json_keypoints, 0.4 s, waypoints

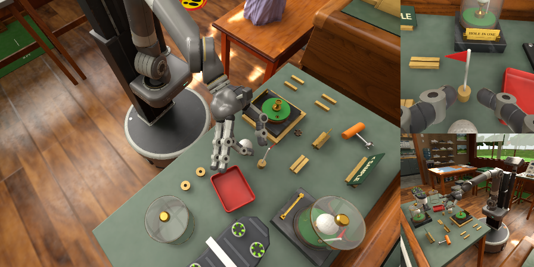R 689 -117 943, 81 -18 -56, -18 -98 6, 24, tips 0 -25 176, 30 125 157, 0 22 178, -30 123 159. Base. Camera 787 -382 1501, -37 31 -88, 74 66 -8
{"arm": {"points": [592.0, -95.4, 1010.0, 693.0, -95.4, 941.6, 685.3, -138.3, 944.1], "thumb": [0.0, -24.9, 176.1], "index": [30.3, 124.8, 156.9], "middle": [0.0, 22.0, 177.8], "ring": [-30.3, 122.8, 158.7]}, "base": [0.0, 0.0, 0.000]}

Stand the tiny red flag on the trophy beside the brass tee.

{"arm": {"points": [625.5, -101.6, 1008.6, 727.1, -100.0, 941.1, 719.7, -143.0, 943.0], "thumb": [0.0, -24.8, 176.1], "index": [30.3, 124.8, 157.1], "middle": [0.0, 22.4, 177.9], "ring": [-30.3, 125.2, 156.7]}}
